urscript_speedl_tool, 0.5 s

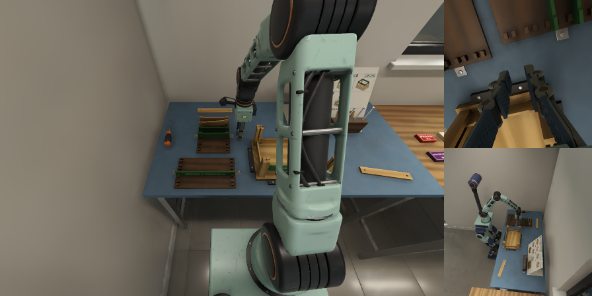R 79 578 519, -2 100 0, 0 0 100, 23. Base. Head 0 53. Camera 688, 0 79 61, 100 0 0

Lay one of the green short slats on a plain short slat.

speedl(in_tool([0.184, 0.117, 0.029, -0.01, -0.04, -0.01]), a=5)
rq_move(212)
set_base([0.000, 0.000, 0.000])
set_head([0.00, 0.00])
